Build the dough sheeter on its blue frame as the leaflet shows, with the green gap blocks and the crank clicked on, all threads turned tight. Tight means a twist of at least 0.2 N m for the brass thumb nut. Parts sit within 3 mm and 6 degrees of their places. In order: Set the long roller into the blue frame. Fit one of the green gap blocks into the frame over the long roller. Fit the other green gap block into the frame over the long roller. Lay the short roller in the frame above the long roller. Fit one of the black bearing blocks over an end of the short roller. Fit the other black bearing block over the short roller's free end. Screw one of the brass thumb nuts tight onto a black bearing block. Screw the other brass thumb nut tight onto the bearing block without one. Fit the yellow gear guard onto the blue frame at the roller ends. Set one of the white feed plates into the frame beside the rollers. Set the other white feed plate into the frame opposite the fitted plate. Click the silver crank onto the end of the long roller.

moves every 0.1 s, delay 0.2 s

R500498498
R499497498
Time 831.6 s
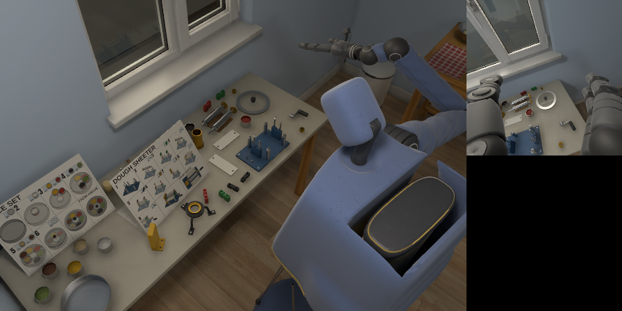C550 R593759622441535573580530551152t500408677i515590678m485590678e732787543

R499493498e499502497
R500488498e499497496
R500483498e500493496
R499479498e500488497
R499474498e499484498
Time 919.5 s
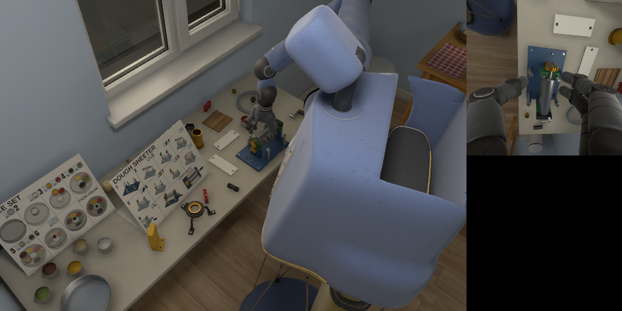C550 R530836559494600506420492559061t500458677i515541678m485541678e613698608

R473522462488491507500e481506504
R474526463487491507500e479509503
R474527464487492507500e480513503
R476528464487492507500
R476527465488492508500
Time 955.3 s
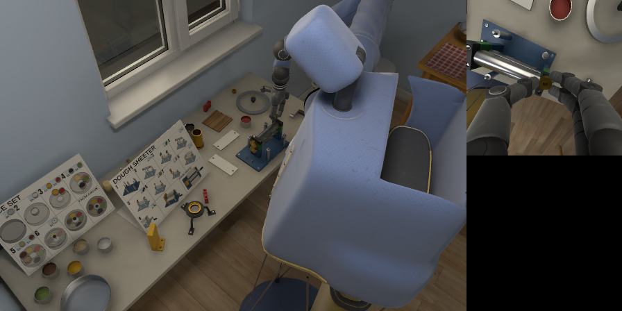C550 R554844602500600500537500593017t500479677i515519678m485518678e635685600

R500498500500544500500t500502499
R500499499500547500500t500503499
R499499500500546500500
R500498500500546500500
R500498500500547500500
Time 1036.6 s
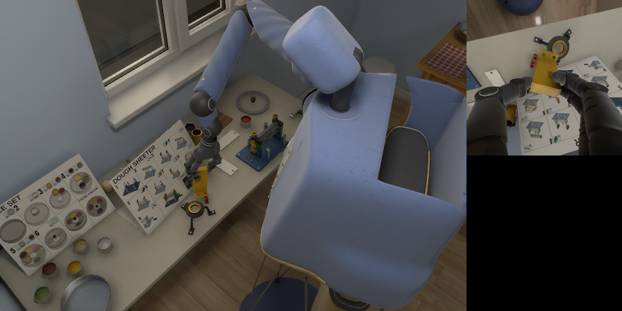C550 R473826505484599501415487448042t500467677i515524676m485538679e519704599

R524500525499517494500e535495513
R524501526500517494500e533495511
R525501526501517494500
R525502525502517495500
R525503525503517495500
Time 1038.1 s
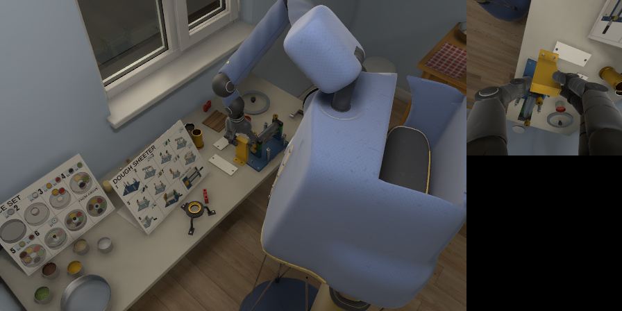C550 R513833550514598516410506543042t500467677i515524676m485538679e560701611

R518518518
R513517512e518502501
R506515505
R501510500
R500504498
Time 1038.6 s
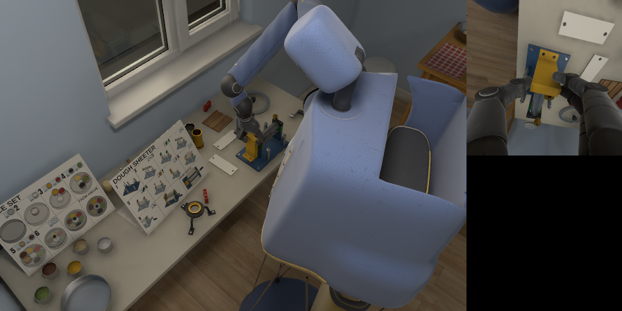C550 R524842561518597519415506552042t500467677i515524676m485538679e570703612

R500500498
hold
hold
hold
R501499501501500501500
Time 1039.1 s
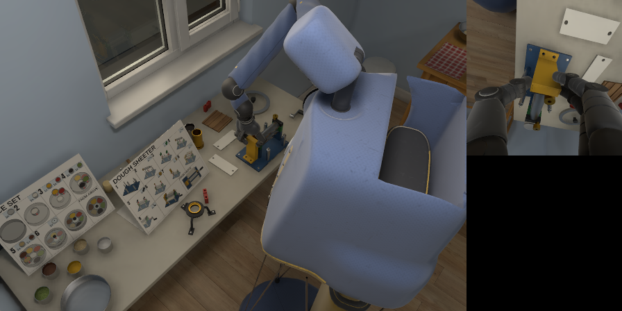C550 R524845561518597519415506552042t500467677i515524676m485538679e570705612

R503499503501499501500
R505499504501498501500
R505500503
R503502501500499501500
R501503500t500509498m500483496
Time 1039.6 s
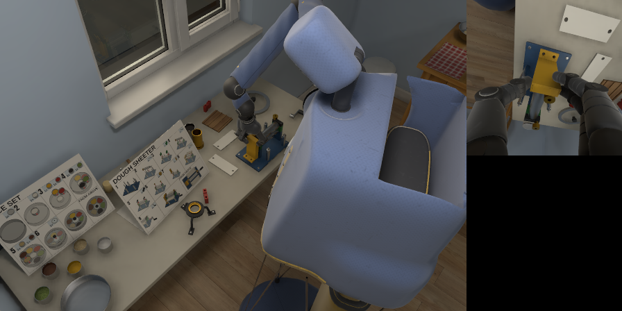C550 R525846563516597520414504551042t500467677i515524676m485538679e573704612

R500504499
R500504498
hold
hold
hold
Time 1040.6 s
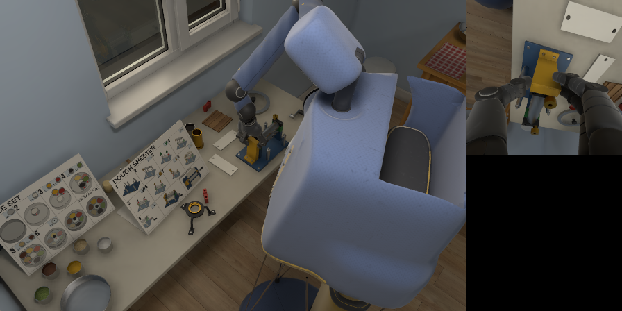C550 R526850563516597521413503550042t500466677i515524676m485538679e572707612

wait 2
Rt500507499i500499500m500487498
Rt500502500i500499500m500495500
Rt500499500i500501500m500501500
Rt500498500i500503500m500502500
R501501499t500497500i500505500m500503500
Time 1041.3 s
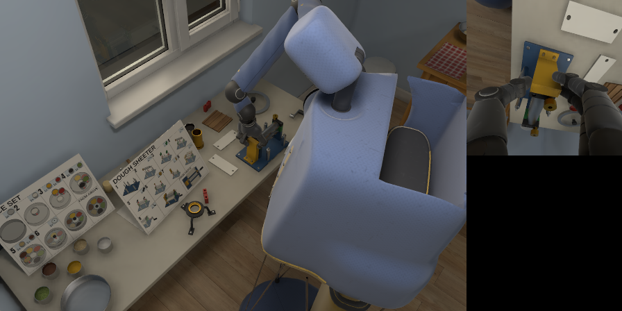C550 R526851563516597521413503550043t500466677i515524676m485539678e572707612

Rt500496500i500505500m500504500
Rt500494500i500512501m500505500
Ri500511501m500502500
Ri500509501m500498500
Ri500505501m500496500
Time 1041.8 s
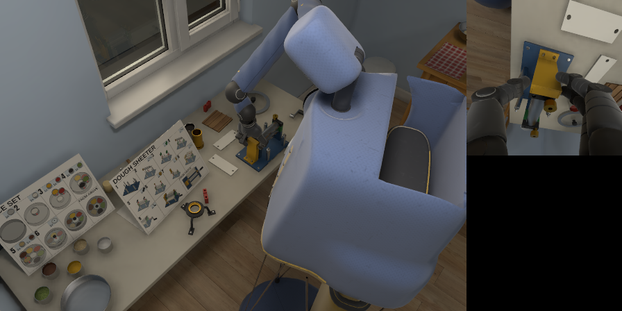C550 R526851564515597521413503550058t500460677i515535677m485544678e572707612

R500497499
R500491499
R500484498
R495477497500501502500e509489501
R487476495499502504500t500496500i500504500m500503500
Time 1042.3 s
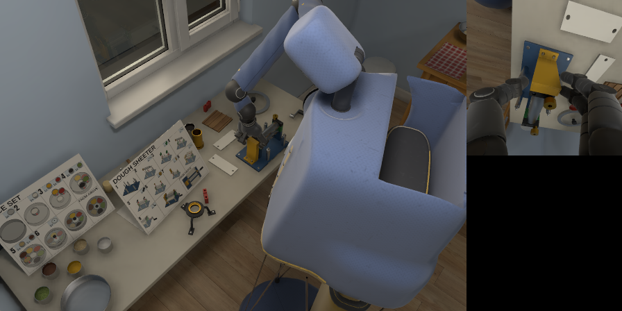C550 R526848564515597521413503550059t500459677i515540678m485541678e573706612

R475494494497503507500t500488500i500513500m500512500
R464515492496504509500t500480500i500521500m500520500
R460524492495505509500t500475500i500526500m500525500
R458525492493505507500t500474500i500526500m500527500e486509498
R458525491492506505500t500472499i500527499m500525499e480509498
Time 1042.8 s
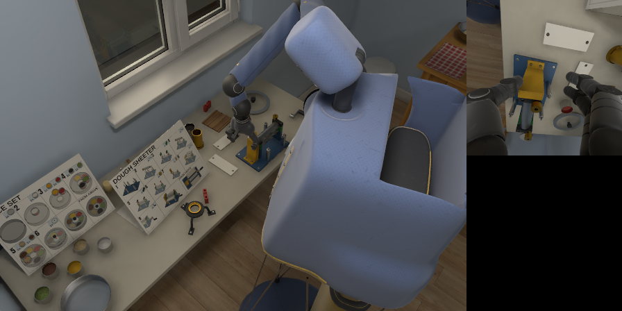C550 R510849560504599515417495556097t500440677i515559679m485559679e572706612

R460525491491506503500t500480500i500517500m500521499
R469528493492504502500i500512499
R479529495494502502500
R490524497t500498500i500503500
R498516499499501501500
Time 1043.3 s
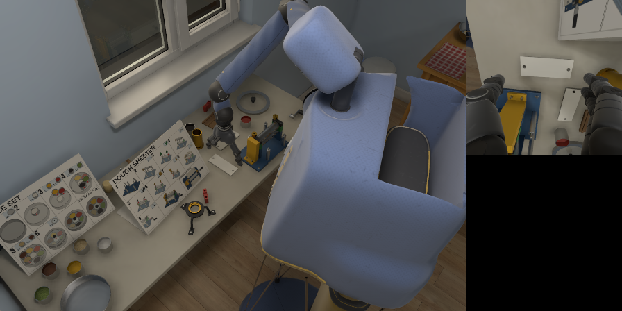C550 R491865557501600501422501563152t500411677i515587678m485588678e559713610

R501509499t500500499
R500503498
hold
hold
hold
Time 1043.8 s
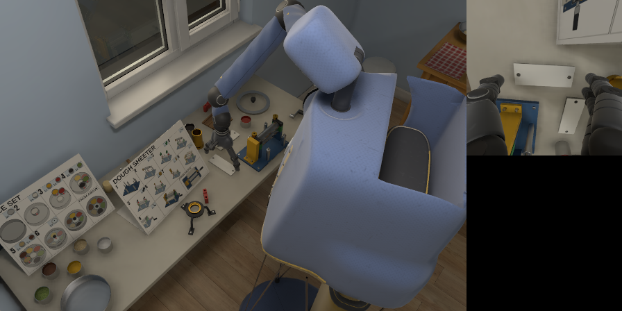C550 R490870556500600500423501564152t500411676i515588678m485588678e558716609

R501504499e498500500
R502510499
R501515499500499501500
R501518500
R501516500
R500512499
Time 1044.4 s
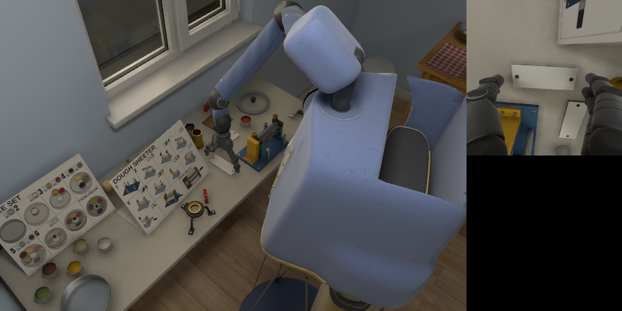C550 R491875557500600499422500563152t500411676i515588678m485588678e556719608

R500509498
R500506498
R500507498t500507501i500495500m500495500
hold
Ri500494500m500494500
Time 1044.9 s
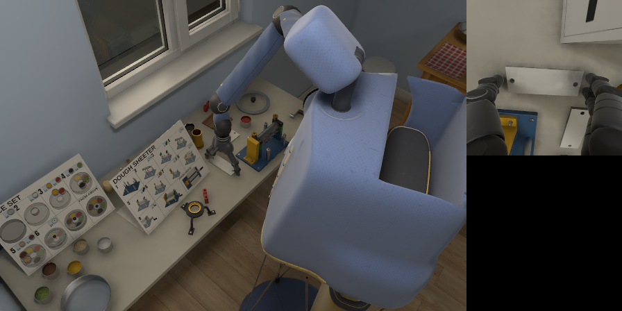C550 R491880557500600500422500563152t500410676i515589678m485589678e555721608

Rt500508502i500492501m500491501
R501506498i500491502m500490502
Rt500510502i500490502m500489502
Rt500510503i500489502m500489503
Rm500489502
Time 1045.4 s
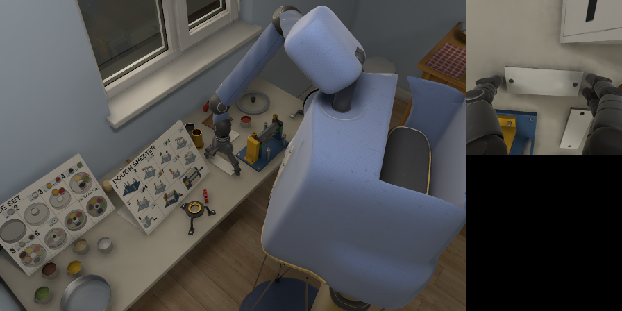C550 R491880557500600500422500563152t500408674i515588676m485588675e555721608

Rt500510503i500489502m500489502
Rt500506503i500489502m500489502
Ri500489502m500488502
Ri500489502
Rt500506503i500489503m500488503
Ri500489503m500488503
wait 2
Ri500490502
Rm500489502
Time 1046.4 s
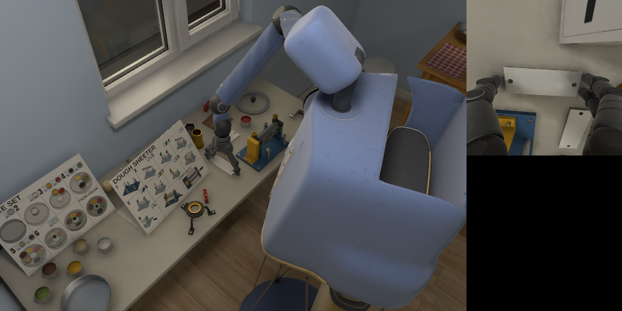C550 R490880557499600500422499562149t500408674i515580676m485580676e555721608

hold
Ri500495502m500494502
Rt500511504i500491503m500491503
Rt500515505i500488503m500488503
Rt500517505i500485503m500485503
hold
hold
Rt500516504
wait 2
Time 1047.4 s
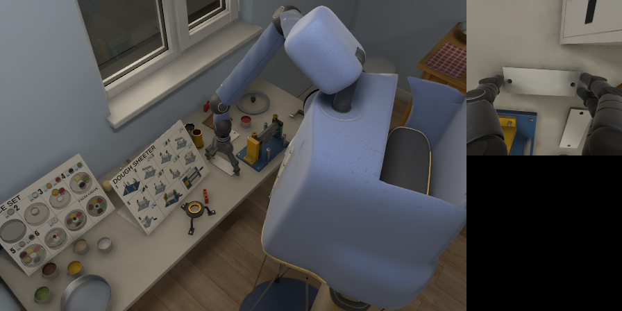C550 R490880557499600500422500563142t500413676i515577677m485577677e555721608

Ri500487502m500487502
R502507499t500513503i500489502m500488502
R502504499t500512503m500489502
R502502499t500511503i500491502m500490502e497500499
R502500499t500510503m500491502
R502497499t500509502
R502496498i500493501m500492502
R501493498t500508502
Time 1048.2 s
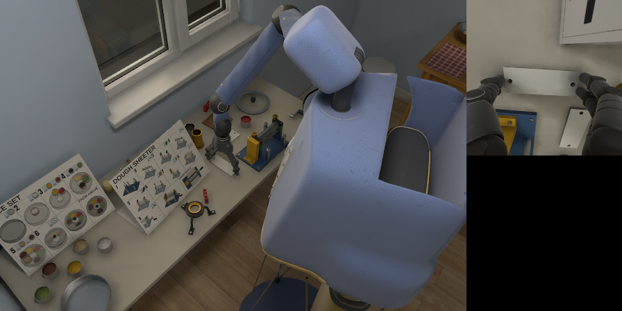C550 R491879557499600500422500563139t500414676i515575678m485575677e555720608

R500491498m500493501
R500492499
Ri500494501m500494501
hold
hold
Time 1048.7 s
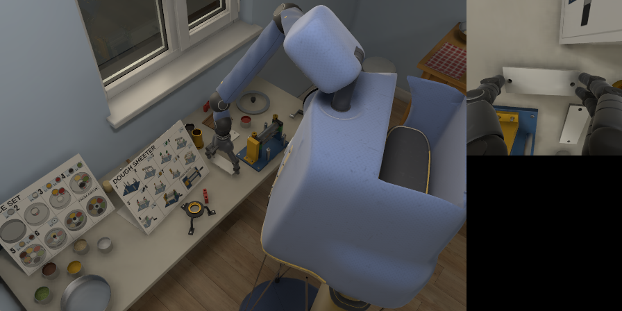C550 R491877557500600499422500563139t500414676i515575678m485575678e556719608

hold
R501490499
R502480498
R507469497500497499500
R514462496499493499500e519479506
R524459495499488499500
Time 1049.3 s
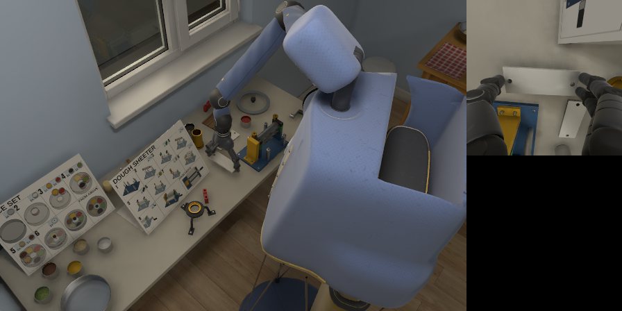C550 R492869556500600499421500562139t500414676i515575678m485575678e560715609

R531459493498484499500
R535459492497482499500
R535459493497482498500
R536459492498482498500
R535460493498482499500e544482498
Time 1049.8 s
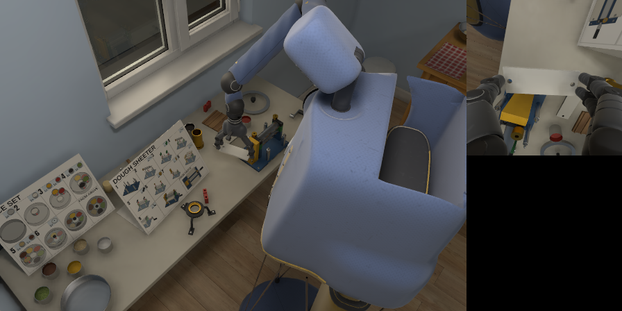C550 R508847553502600495407503536139t500413676i515575678m485575678e581703612

R535463494498481499500
R534468496498481499500
R532475499498482499500
R531480502499482500500
R529486505499481500500
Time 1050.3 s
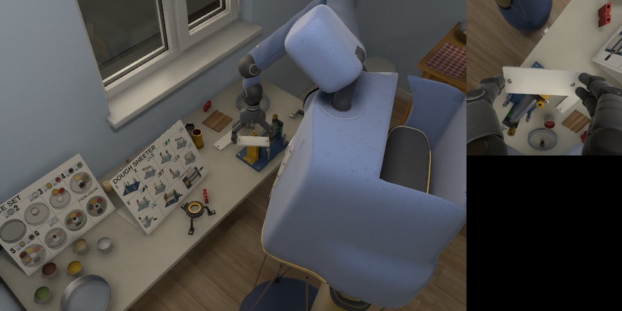C550 R527828552504600493400504501139t500414676i515575678m485575678e605696610

R527492508500481501500
R526498510501482501500
R525503512501482501500
R523508514502482501500
R522511516502483502500e533499486
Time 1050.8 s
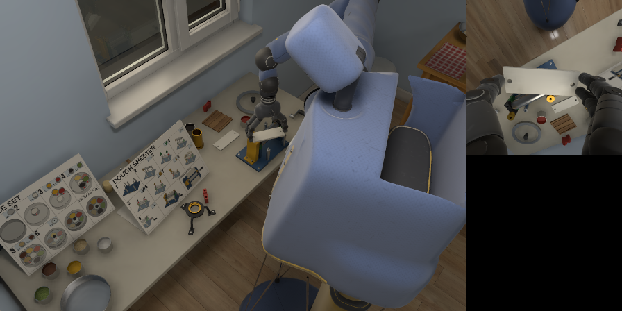C550 R540825556504600493405501469139t500414676i515575678m485575678e623694605

R522513517502482502500e533499486
R522513517503482502500e531499486
R521513517503482502500
R519515516503483501500
R512522515503487501500
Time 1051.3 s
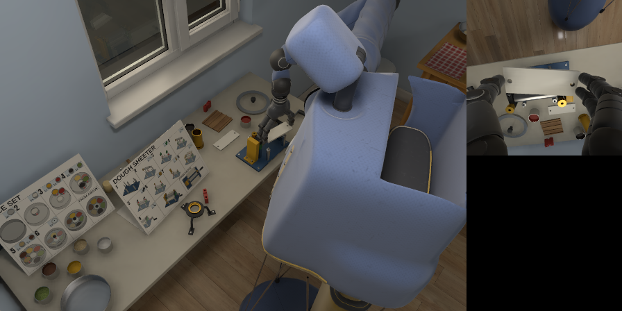C550 R553833567501600498423500436139t500414676i515575678m485575678e641693597

R504529512502492501500
R496531509
R494529506
R496523502
R500516499
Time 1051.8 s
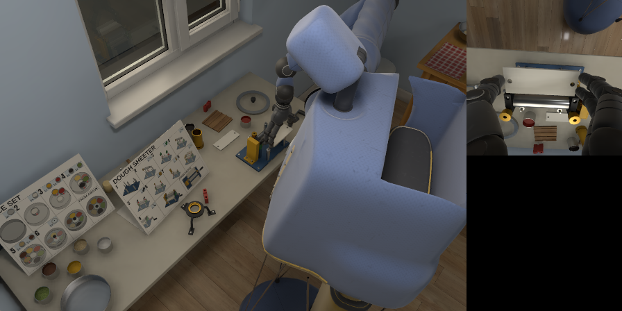C550 R555849574501600500433501426139t500414676i515575678m485575678e635694600

R500507498
R501502498
hold
hold
hold
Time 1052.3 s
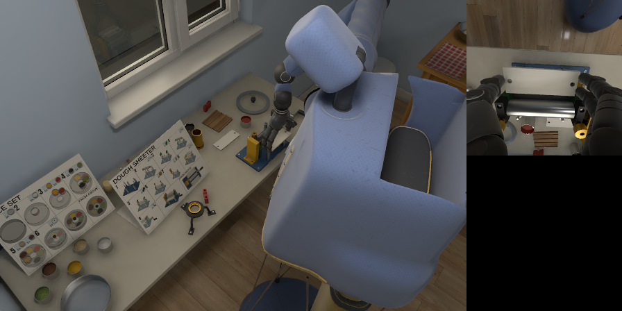C550 R555854574500600501433501426139t500414676i515575678m485575678e631695602

R499499499499499500500
R497501499
R498502499
R500503499
R501504499500500501500
R500503499
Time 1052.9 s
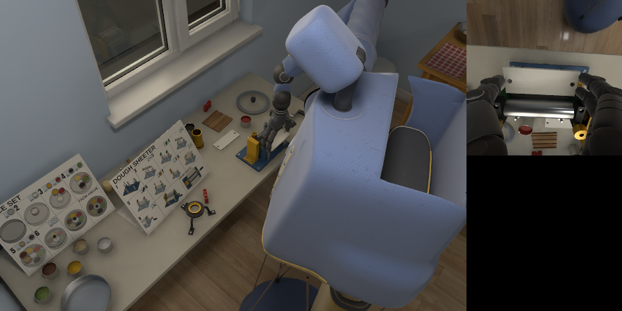C550 R554856574500600500433500426139t500414676i515575678m485575678e629695603

R500501499
hold
hold
hold
R500502499
R500505500
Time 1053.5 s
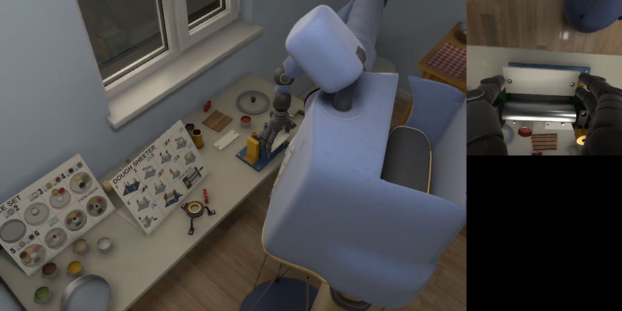C550 R554857574500600499433499426139t500413676i515575678m485575678e629695603

hold
R501500499
hold
hold
Rt500505501i500497500m500497500
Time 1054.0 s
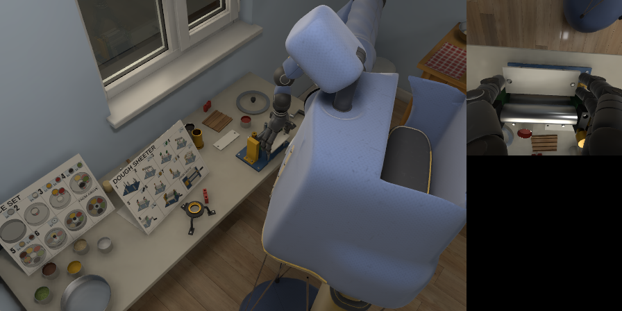C550 R554859574499600499433499426140t500413675i515575677m485575677e628696603

Rt500499500i500499500m500499500
Rt500498500i500501500m500501500
Rt500497500i500503500m500503500
R501500499t500497500i500504500m500504500
Rt500495500i500510500m500510500
Rt500500501i500508501m500508501
Rt500504501
Rt500505501i500500501
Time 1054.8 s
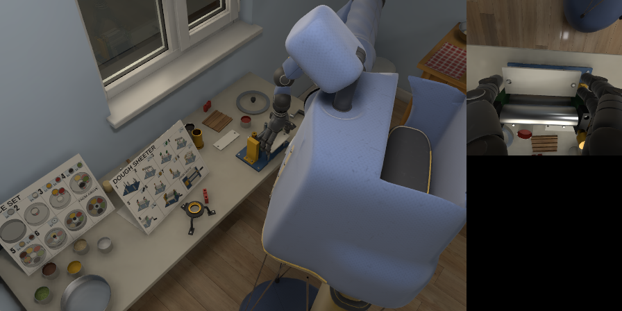C550 R554859574499600499433499426152t500407675i515584677m485584677e627696604

hold
R500494499t500501500
R500486499e508495498
R501476498e516491495
R501466498
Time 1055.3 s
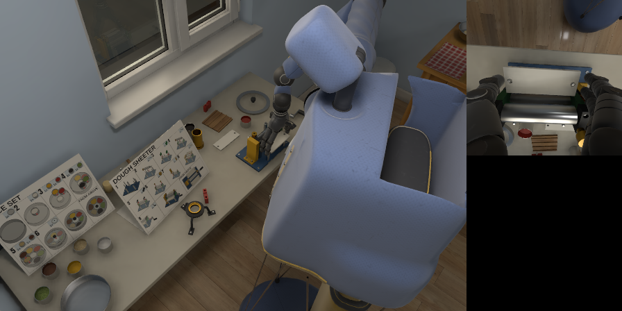C550 R554857574499600500433499426151t500412676i515586678m485586678e629695603

R493464497502500501500
R482469495506500503500
R468481493510500504500t500498500i500502500m500502500
R456495491512500505500
R450506495511500505500
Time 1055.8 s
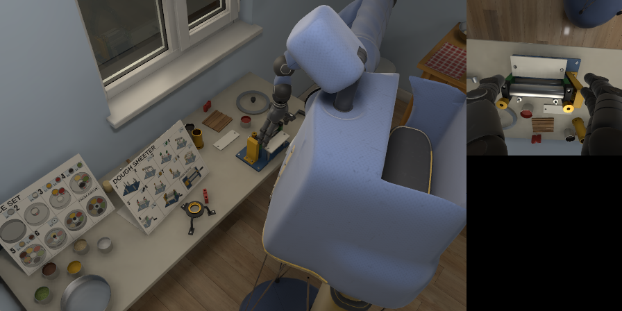C550 R546841573495600508433503426152t500412676i515586678m485587678e632692601

R450511504507500503500
R453514514502501500500
R458516521497500498500
R460517525494500498500e464506507
R462518527493500497500e463506506
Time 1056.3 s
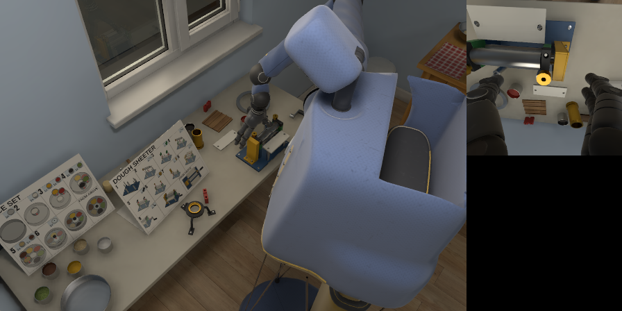C550 R522847576492598517433508427152t500410676i515588678m485588678e609700609

R460517528493500497500e460509504
R461518528493500497500e458509503
R464520525494500497500
R473525519496500498500
R484525511498500499500
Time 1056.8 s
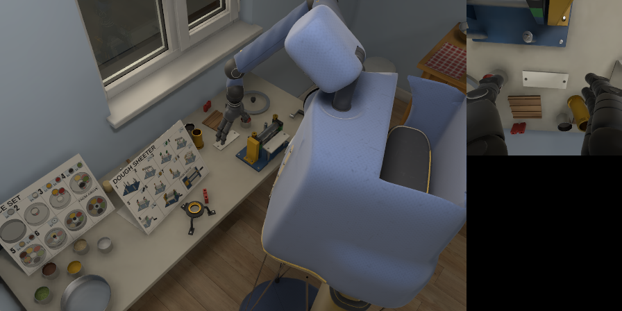C550 R499860593499600503433501426152t500410676i515588678m485588678e582705612

R494519504
R500511499
R501505499
hold
R500499498500500500500
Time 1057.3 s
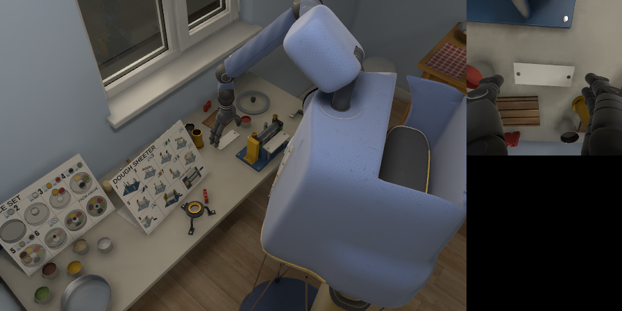C550 R494870596500600501433501426152t500410676i515588678m485588678e574710611

hold
hold
hold
R501503499
R502509500500501500500
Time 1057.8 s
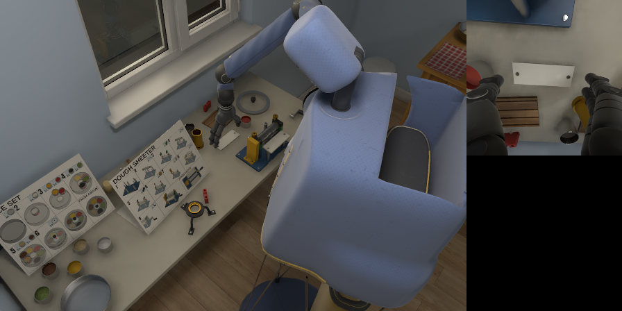C550 R494870596500600500433501426152t500410676i515588678m485588678e574710611

R502515500
R501518500
R500516499500500500500
R500512499e488507498
R500508498
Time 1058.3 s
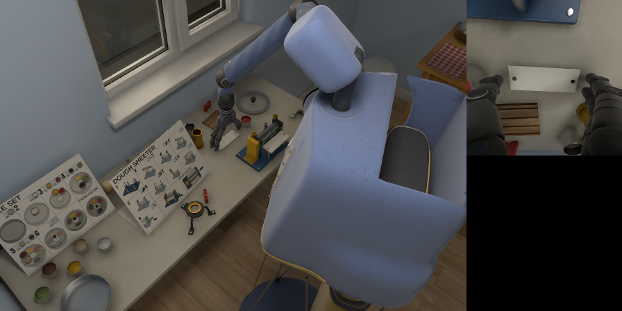C550 R495878597501600500432501426152t500410676i515588678m485588678e571714611

R501506499
R502506499t500507501i500494500m500494500
hold
Ri500493501
Rt500509502i500491502m500491502
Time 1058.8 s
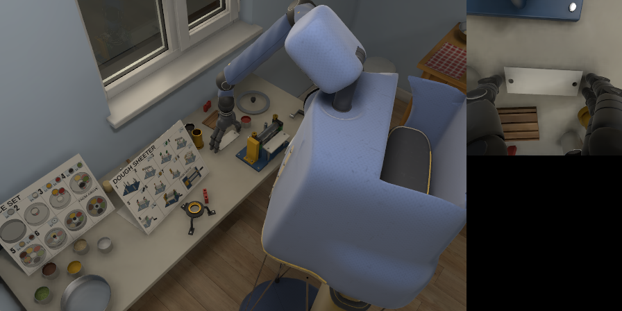C550 R494880596500600500432500426152t500409675i515588676m485588677e569715610

Ri500490502m500490502
hold
Rt500510503i500490502m500490502
Ri500489502m500489502
Rt500505503
Rt500505503i500489503m500489503
Ri500489503m500489503
Rt500505502i500489502m500489502
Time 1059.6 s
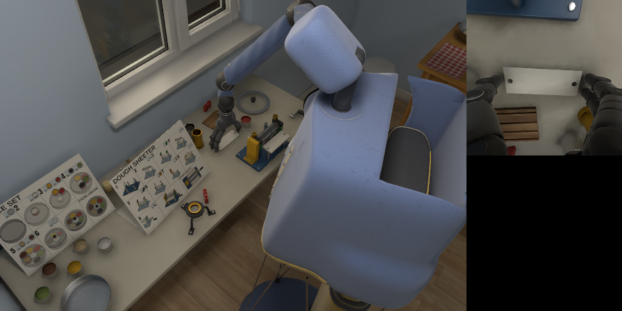C550 R494880596500600500432500426152t500408674i515584676m485584676e569715610

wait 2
Ri500489502m500490502
Rm500489502
Ri500489502
Ri500489502
Rm500489502
Ri500489502
Ri500494502
Rm500489502
hold
Rm500494502
Rt500510503i500491502m500492502
Rt500514504i500488503m500489503
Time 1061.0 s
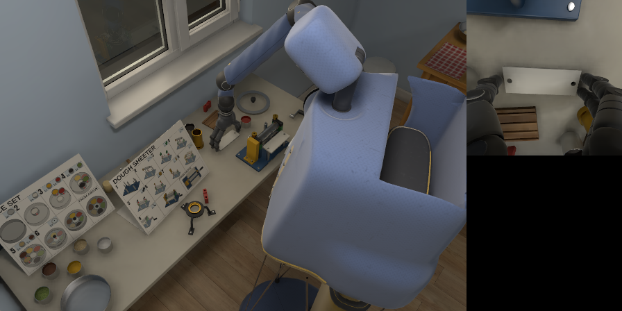C550 R494880596500600499432499426147t500409675i515579676m485577676e569715610

Rt500517505i500485503m500486503
hold
Rm500486503
Rt500515504
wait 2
R503505500t500513503m500488502
R503503500t500511503i500489502m500489502
R503500499t500510502i500490502
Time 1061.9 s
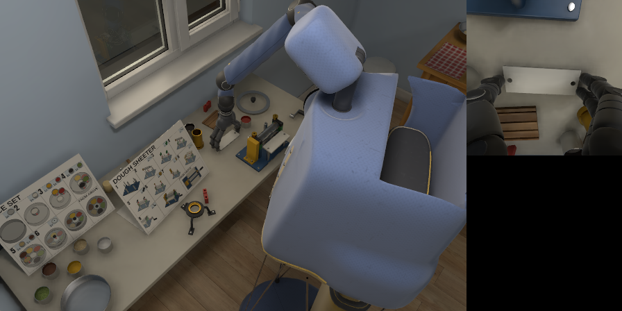C550 R494880596500600499432499426140t500414676i515576677m485576677e569715610

R503498499t500509502i500491502m500490502
R502496499t500508502
R502494499i500492501m500491501
R501491498t500508502i500494501m500493501
R501491498
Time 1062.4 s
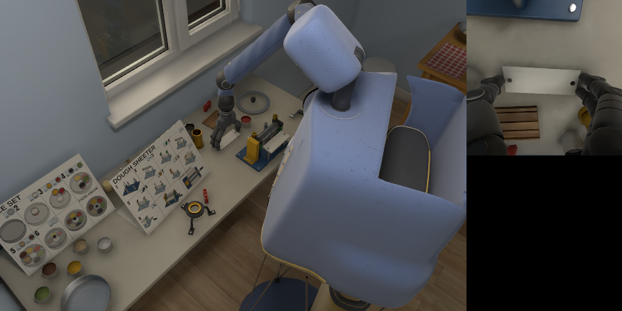C550 R494879597500600500432500426139t500413676i515575678m485574677e570714610

R501494499
R500497499
hold
hold
R501491499
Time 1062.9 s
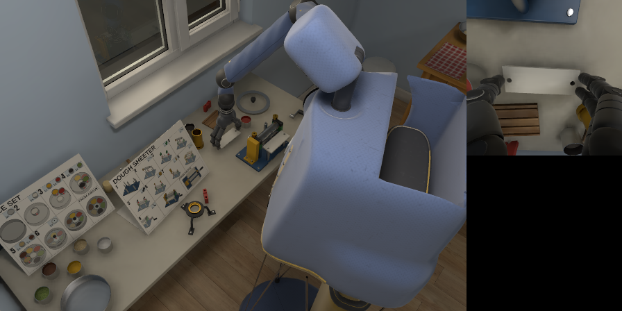C550 R495876597501600500432500426139t500413676i515574677m485574677e571713611

R503481499
R509470499501500500500
R516462499502500501500
R527460499503500502500
R536462500503500502500
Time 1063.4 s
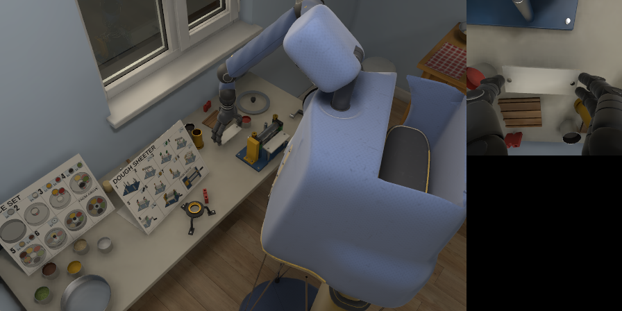C550 R498865597500600502432501426139t500413675i515574677m485574677e580708612

R540463500502500501500
R539464500
R538465500498500499500
R537468499497500498500
R533486497497500498500
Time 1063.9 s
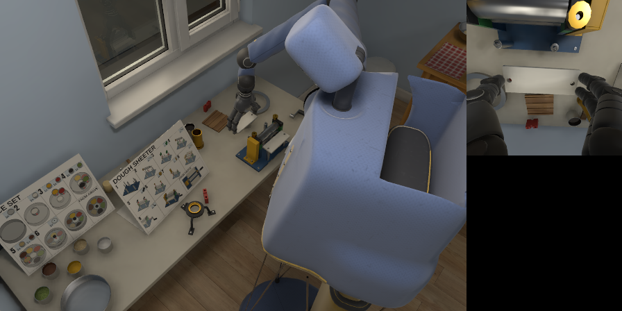C550 R517847597498600505433502426139t500413675i515574677m485574677e604700610

R527507494497500498500
R517521493
R509526494
R504522496i500495501m500494501
R501515498
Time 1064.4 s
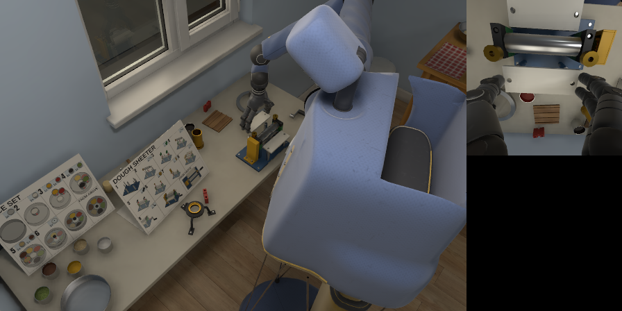C550 R531849595500600500433500426139t500413675i515574677m485574677e616697607

R501507498
R501502498
hold
hold
hold
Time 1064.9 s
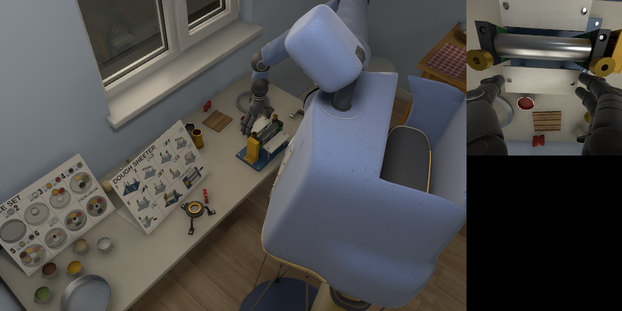C550 R531854595500600500433500426139t500413676i515575677m485574677e614698608

R501500498500499500500
R503501496
R503503496
R501504498
R500504499
R500503499
